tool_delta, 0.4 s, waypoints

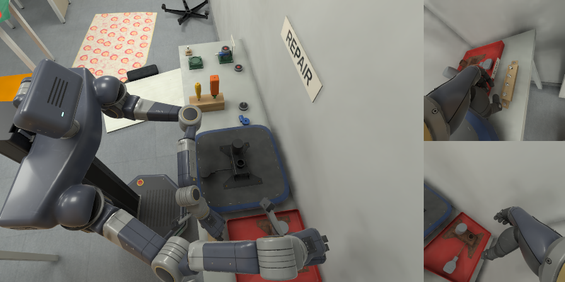R 215 679 61, 0 100 1, 97 0 24, 88, tips 15 -5 124, 20 98 126, 4 98 125, -13 99 122, -28 99 105. L -17 979 126, 3 100 -3, -75 4 66, 10, tips 18 -29 106, 18 -65 107, 6 -44 74, -10 -40 66, -22 -39 60. Base. Camera 1039, -2 87 49, 100 2 0

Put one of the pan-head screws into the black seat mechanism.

R501501499500500500501t500500500m500500501r500500500l500500501 L505497522501500500500t500500500i500500500m500501500r500500500l500500501 B500500500
